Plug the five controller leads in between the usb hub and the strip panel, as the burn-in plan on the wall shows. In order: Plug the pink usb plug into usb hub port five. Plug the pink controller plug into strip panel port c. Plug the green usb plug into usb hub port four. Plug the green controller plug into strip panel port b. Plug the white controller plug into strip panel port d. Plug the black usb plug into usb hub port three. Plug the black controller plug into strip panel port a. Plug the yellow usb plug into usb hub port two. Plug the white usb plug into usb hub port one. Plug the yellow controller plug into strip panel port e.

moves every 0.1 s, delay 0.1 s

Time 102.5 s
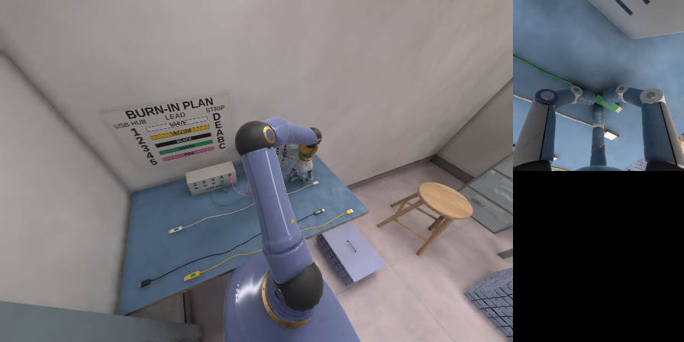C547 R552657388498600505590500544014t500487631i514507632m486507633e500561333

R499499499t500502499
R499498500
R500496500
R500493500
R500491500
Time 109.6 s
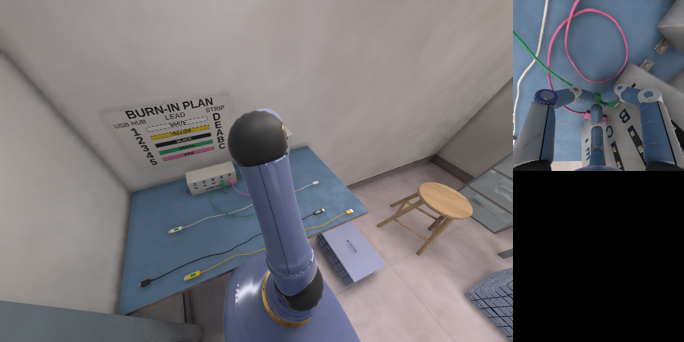C547 R512647385489598518464479591013t500486632i514505633m486505633e502542307

R497499506502500500500
R497499507502499501500t500512493i483495488m518494487
R497499506502499501500
R498499505t500510495i493498496m508498496
Rt500501502i504505505m496505505
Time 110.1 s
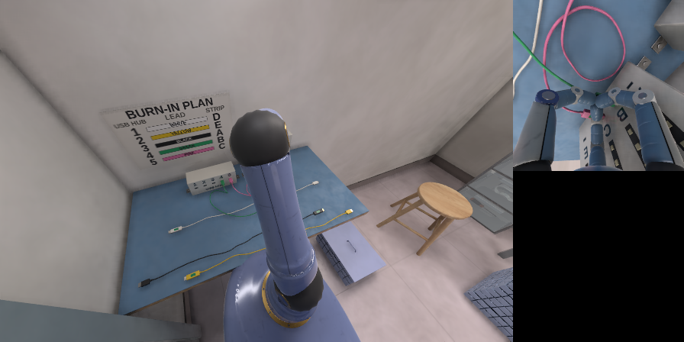C547 R511646386488597521464476590000t500487631i506501627m494501628e502542307

hold
hold
Rt500505498
Rt500506497
Rt500504496i503502500m497502500
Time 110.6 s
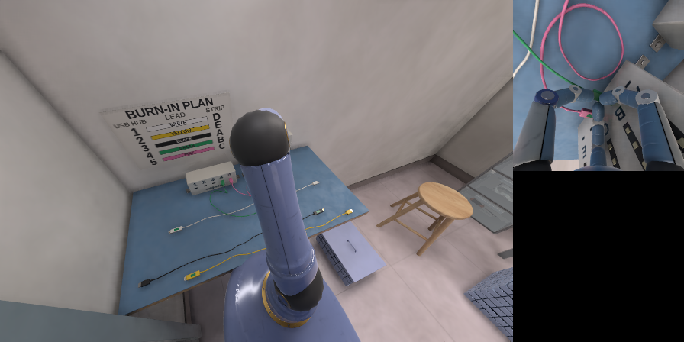C547 R511646387488597521463476590009t500484636i510505632m491505632e502542307

R500500499t500498496i507505500m492505500
R501500496t500494497i509506500m490506500
R502498493t500493498
R503495491t500495500
R504490489m499501500
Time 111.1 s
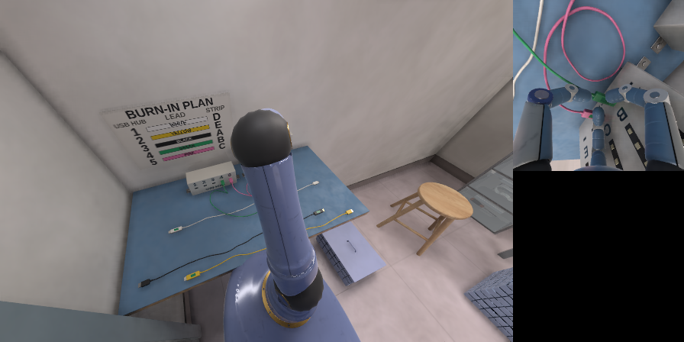C547 R512646385488597521463476590026t500479632i518511632m482511632e503541305

R506485489499500499500
R513482491495501497500e500497491
R519481494491502495500
R521482495490502494500
R520484495491501494500
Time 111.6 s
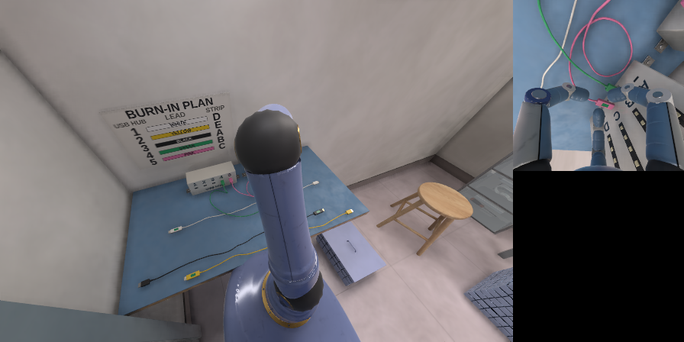C547 R517638380492598516464482592030t500477632i519512632m480512633e505538300

R513490497494501496500
hold
hold
hold
hold
hold
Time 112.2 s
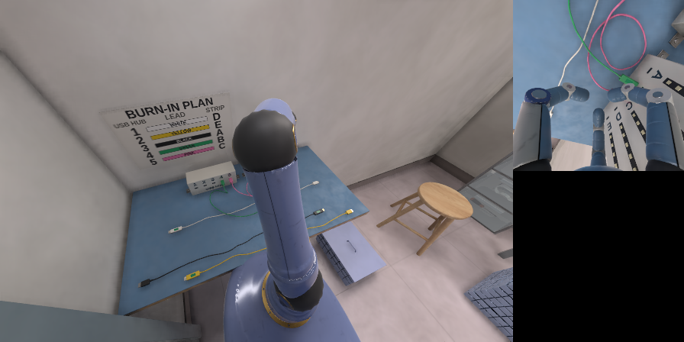C547 R523634378498600507465493593030t500477632i519512632m480512633e504539302

hold
R499500500
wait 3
R489500494499494500500
R477500488499489499500
R467500483500485499500
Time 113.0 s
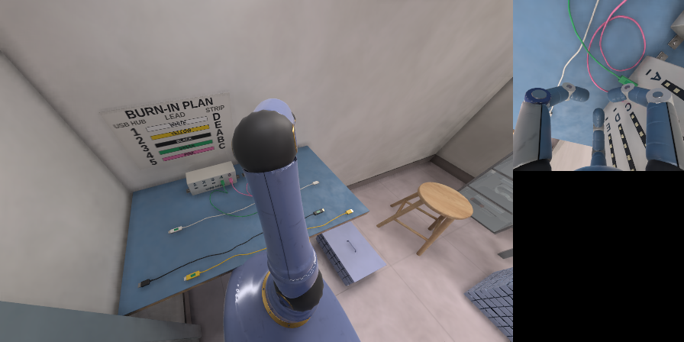C547 R521634377497600506462493592030t500477632i519512632m480512633e504539301

R462500481500483500500
R460501480499481500500
R459500481499481499500
R458500483499481499500e496498488
R457500483499481499500e494499490
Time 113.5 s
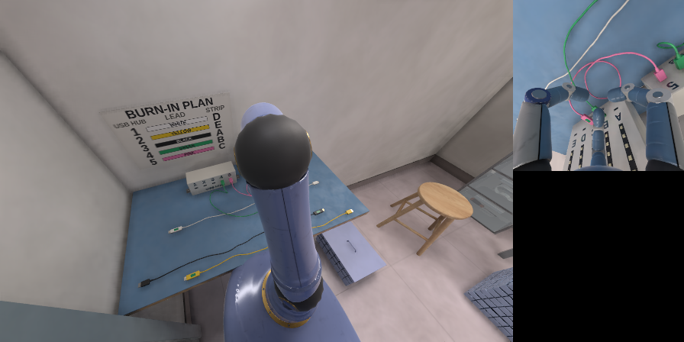C547 R501634368497600505435494576030t500477632i519512632m480512633e506535292

R457500482499481500500e495499492
R459499481499481500500
R460500480500481500500
R460500478500481500500
R462500476499481500500
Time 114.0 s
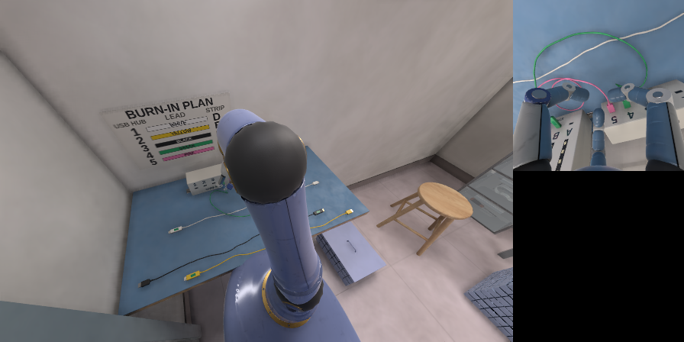C547 R478634358498600504413496548030t500477632i519512632m480512633e503535287

R463500474499482499500
R463500473499482499500
R463500473499481500500
R464502473499481500500
R464503474499481500500
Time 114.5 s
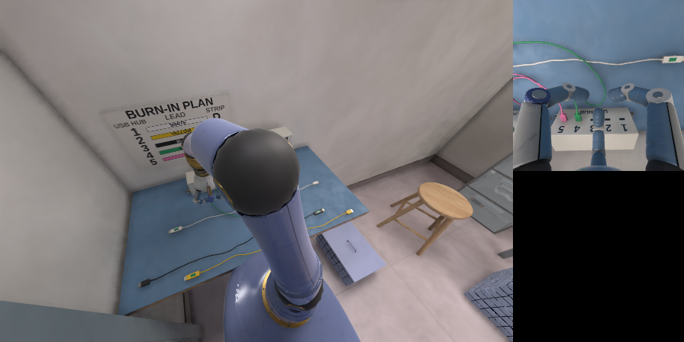C547 R457634344499600502401498515030t500477632i519512632m480512633e501535284

R463505475499481500500e482506494
R463507476499482500500
R466508479500484500500
R471508483500486500500
R477507486499488500500
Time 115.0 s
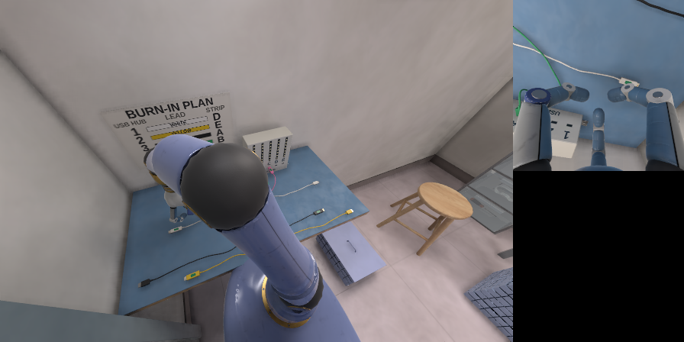C547 R438637331500600501402500482030t500477632i519512632m480512633e492538281

R482505490499491500500
R490503495500495500500
hold
hold
hold
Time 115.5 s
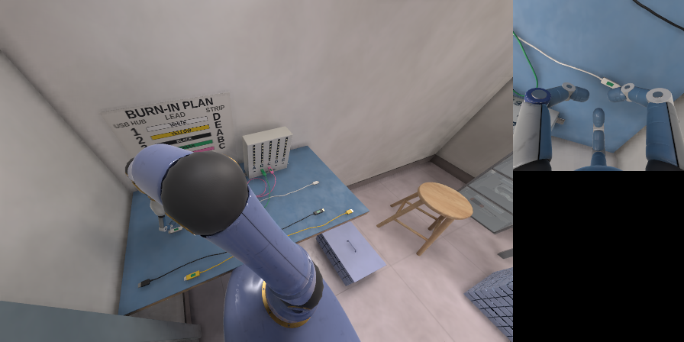C547 R430640327500600500405501468030t500477632i519512632m480512633e486541281

R500499500
R500501500t500502500i499499500m501499500
R498509498500499500500t500503500i498498499m503498499
R496519496500498500500t500502500i499499500m501499500
R495525496500497500500t500502499i498499499m502499499
R495527497500497501500t500500501i500500501m500500501
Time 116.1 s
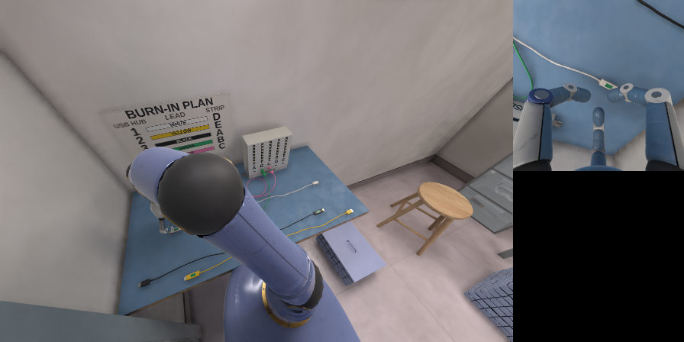C547 R429644326501600500406501467025t500479632i518510632m482510632e484542281

R497525497
R499520498t500499501
R500514499
R500510500t500503500i497498500m503498500
R501505501500500500500t500505500i495497500m505497500
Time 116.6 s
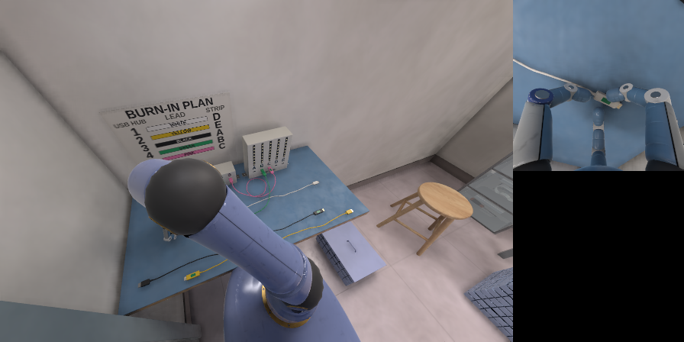C547 R427656325500600500407500464026t500479633i518510633m482510633e479545283

Rt500505500
Rt500505500i495497500m505497500
R501499500t500504500i496498500
R502500501t500500499i498499498m503499498
R502500501t500502498i494497496m506497496
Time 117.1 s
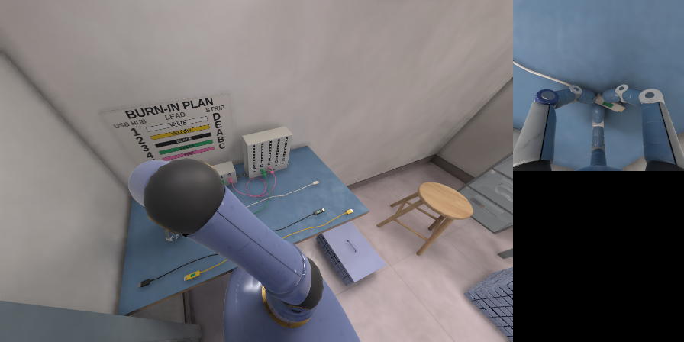C547 R428657325500600500407500464014t500486633i514507634m486507634e478546284

Rt500504497i491496494m509496494
R501500500
R502500500t500502499
hold
R501498500
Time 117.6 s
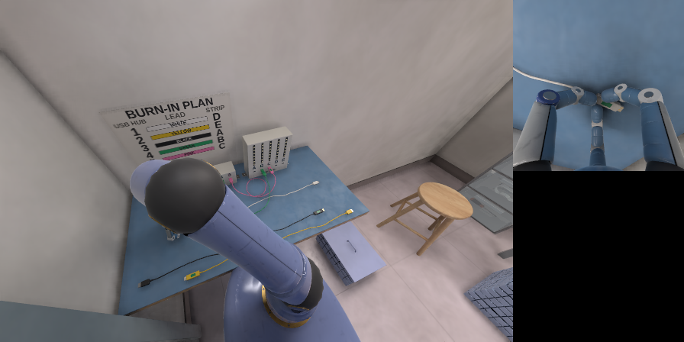C547 R428657325500600500407500464011t500489631i514505633m486505633e479546284

R500496500
R500493500
R500491501
R500488501e503497496
R500487500
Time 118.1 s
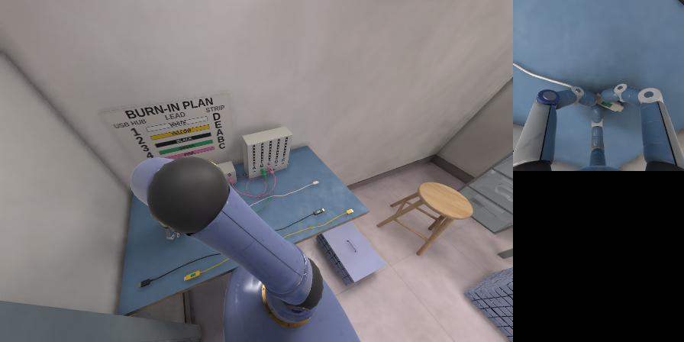C547 R429655325500600500407500464011t500489631i514505633m486505633e480545283

R500491499
R500496500
hold
R500500500
R502500499
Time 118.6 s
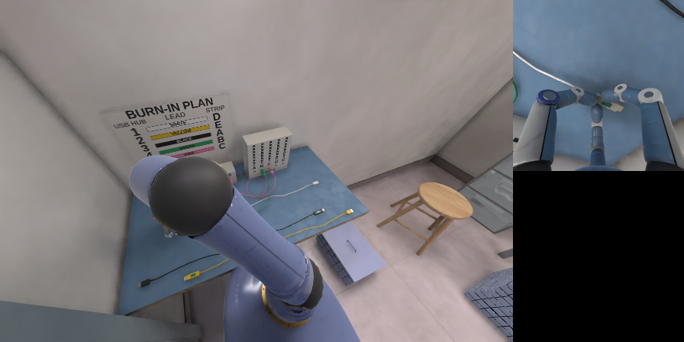C547 R429651325500600500407500464011t500489631i514505633m486505633e481544282

R508497494
R516493488500502500500
R524490483500509500500
R529489481500515500500
R531488482500518501500
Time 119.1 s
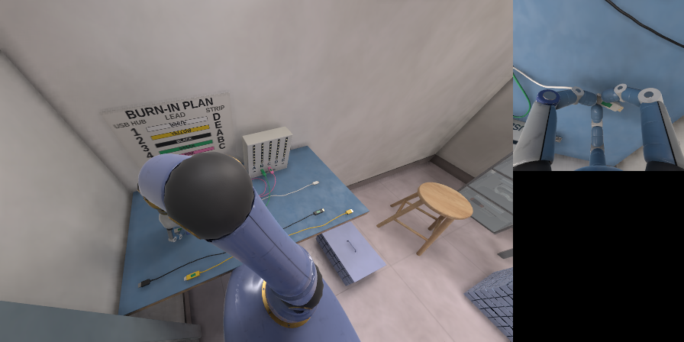C547 R436648320499600500404500473011t500489631i514505633m486505633e488540280

R533489485500519501500
R535490489500520500500
R537492493499519500500
R537493498499519500500
R538495502500519500500
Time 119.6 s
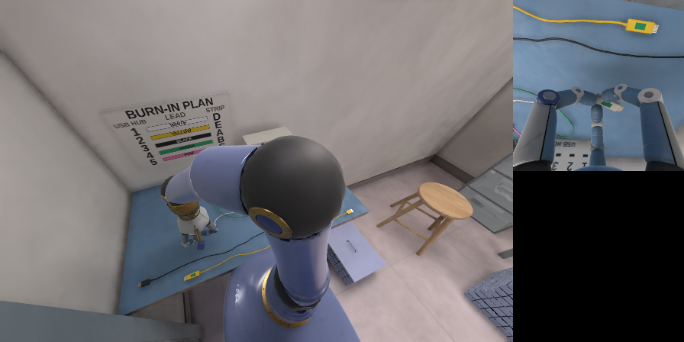C547 R455643313497600500400497508011t500489631i514505633m486505633e509532277

R537496506500519500500
R537498510500519500500
R536499513500519500500
R536499513500519500500
R536500514500519500500e529503499
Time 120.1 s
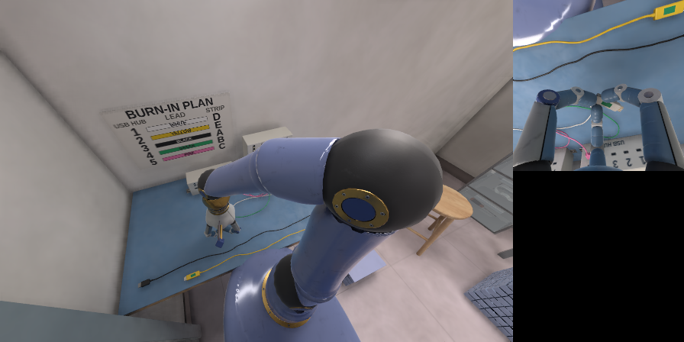C547 R475642318495600501409495542011t500489631i514505633m486505633e529531278

R535500514501519500500e527503498
R535499515501519500500
R535499514500519500500
R535500515500519500500
R536500515500519500500
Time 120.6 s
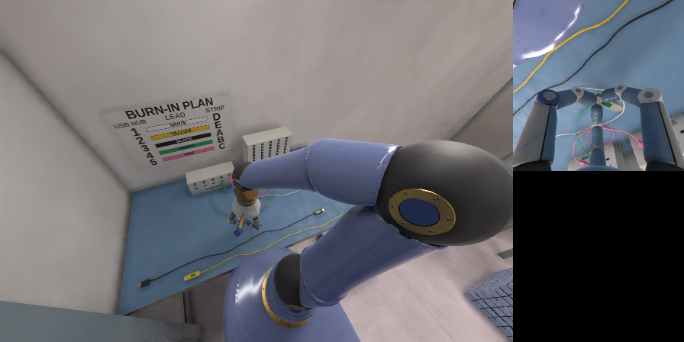C547 R494642325494600503430494571011t500489631i514505633m486505633e543533275

R535499516501519500500
R534499517501519500500
R534499518500519500500
R534499520500518500500e500500497
R538499525501512499500e497499503
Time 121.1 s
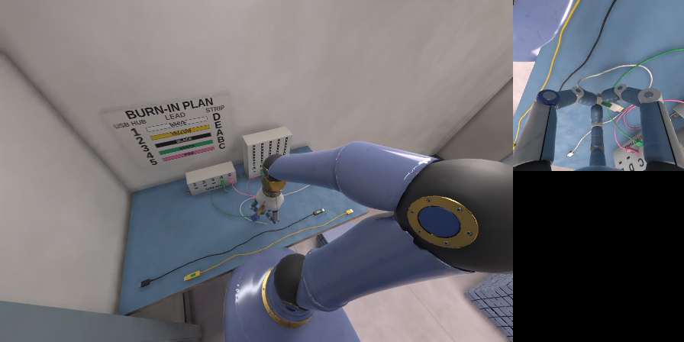C547 R513642333493600504458493591011t500489631i514505633m486505633e548534270

R541498530501505499500e491498510
R539498533500501499500e483496518
R536499535e477496525
R529497536e489499527
R521496535e513505525
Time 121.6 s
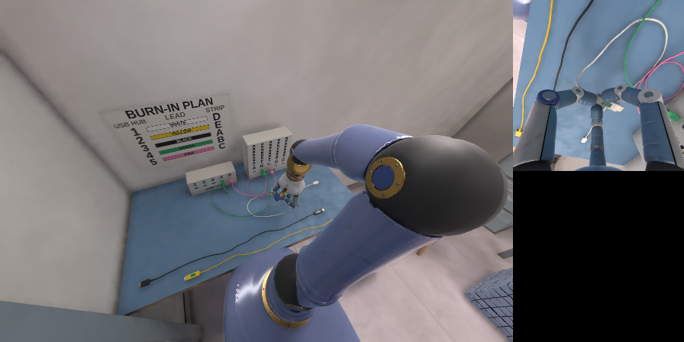C547 R533641349494600504466494594011t500489631i514505633m486505633e543533277

R515497534
R508499540
R498500548502500499500
R492503550
R489506545
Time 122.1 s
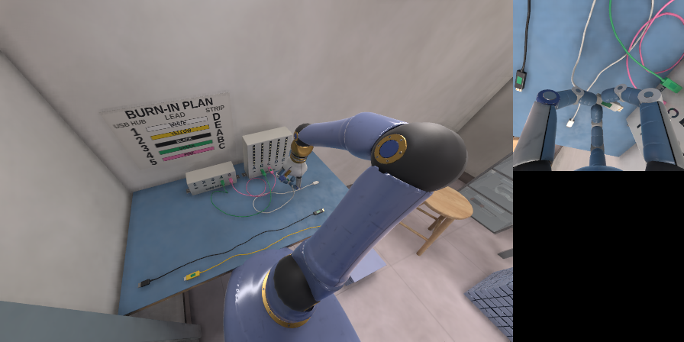C547 R537641370494600504466494594011t500489631i514505633m486505633e555539294

R488508537m510499495
R489509530
R491508523
R494506517
R496503510
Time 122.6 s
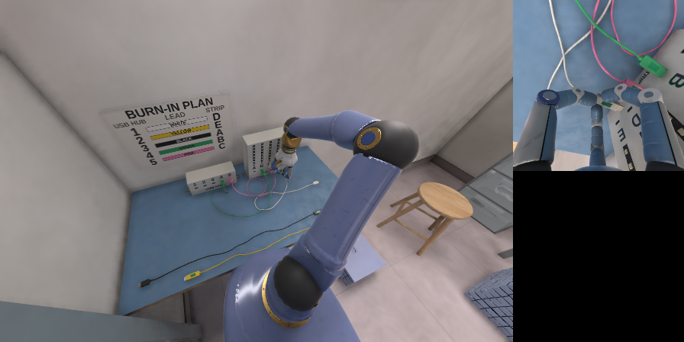C547 R532646386495600504466494594011t500489631i514505633m486505633e559549312

hold
hold
hold
hold
hold
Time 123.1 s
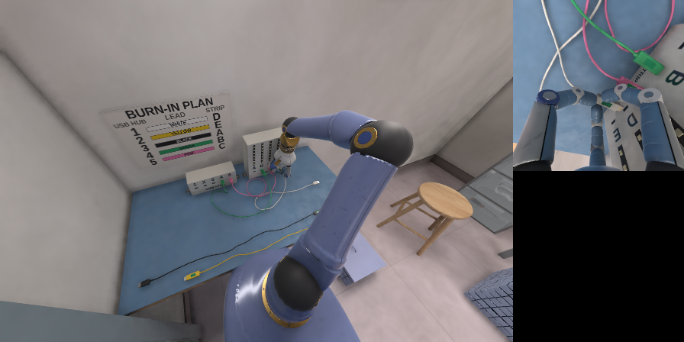C547 R531647388495600505466493594011t500489631i514505633m486505633e559550314

R501499500
R501498500
hold
hold
hold
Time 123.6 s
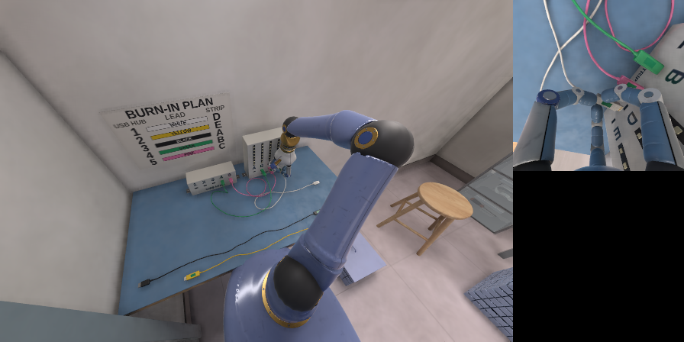C547 R532646388495600506466493594011t500489631i514505633m486505633e559550314

hold
hold
hold
hold
Rm510499494
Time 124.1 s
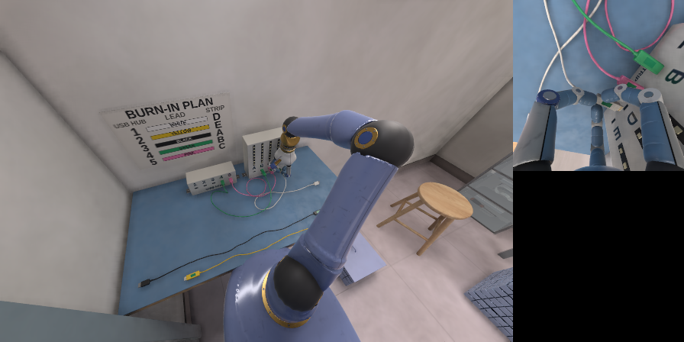C547 R532646388495600506466493594011t500489631i514505633m486505633e559550314

hold
hold
hold
R499503502500499499500
R498506504501499498500
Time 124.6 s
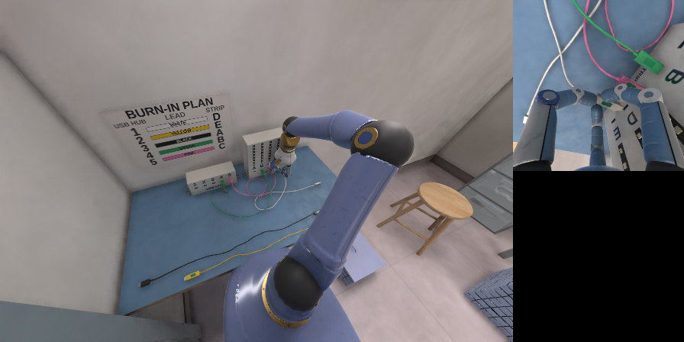C547 R532646388495600506465493594011t500489631i514505633m486505633e559550314

R497505505501500498500
R498502505
R498501505
R499500504501499500500
R499499502503500500500
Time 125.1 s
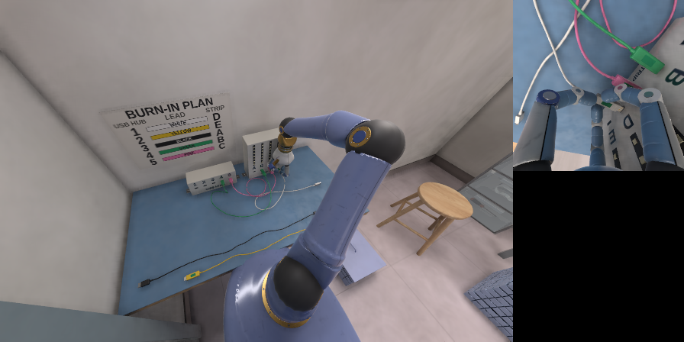C547 R530648390497600506465493593011t500489631i514505633m486505633e558552317

R499499501505500501500
R499499501507500502500t500502499m509498495e498492490
R499498502507500502500
R499498502505500502500
R499498502504500501500
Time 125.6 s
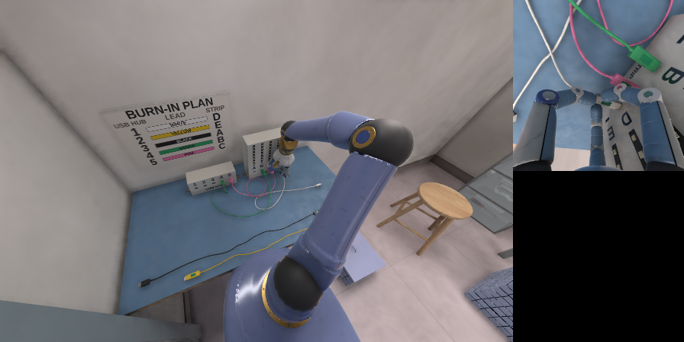C547 R530648391495599516465483592011t500488631i514504633m486504633e557549314

R499499502503501500500
R498499502503501500500
hold
hold
hold
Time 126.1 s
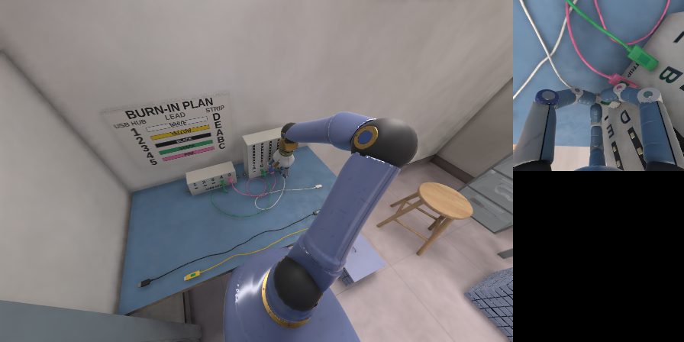C547 R530648391495598520466480592012t500487631i514504633m486504633e557547311

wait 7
R499499504501500500500
R499499505502500501500t500506497i487497492m513497492
R498499506t500508495i485496490m515496490
R498499506502500501500
R497499507m515496490
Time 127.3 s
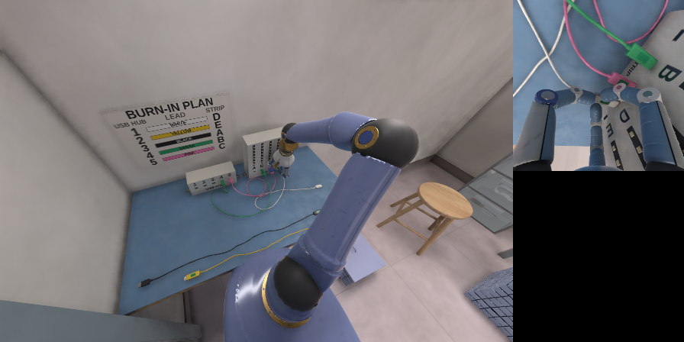C547 R530648392495598521466478591012t500487632i514503633m486503633e557548312

R497498507502500500500
hold
hold
R499500504501500501500
hold
